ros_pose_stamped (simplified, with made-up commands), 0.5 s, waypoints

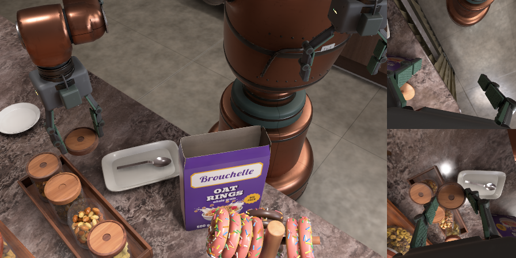R 505 -626 165, 0 1 -100, -44 90 1, 73. L 506 -67 269, 0 0 -100, 0 100 0, 138. Camera 1088 -459 783, -67 10 -73, 14 99 0
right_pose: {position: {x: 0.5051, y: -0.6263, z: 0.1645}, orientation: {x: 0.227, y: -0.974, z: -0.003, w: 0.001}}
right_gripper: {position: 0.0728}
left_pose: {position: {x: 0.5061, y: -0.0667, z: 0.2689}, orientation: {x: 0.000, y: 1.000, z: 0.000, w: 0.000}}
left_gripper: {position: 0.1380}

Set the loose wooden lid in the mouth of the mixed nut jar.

right_pose: {position: {x: 0.6299, y: -0.6228, z: 0.1735}, orientation: {x: 0.285, y: -0.958, z: -0.002, w: -0.001}}
right_gripper: {position: 0.0580}
left_pose: {position: {x: 0.5061, y: -0.0665, z: 0.2690}, orientation: {x: -0.001, y: 1.000, z: 0.000, w: 0.000}}
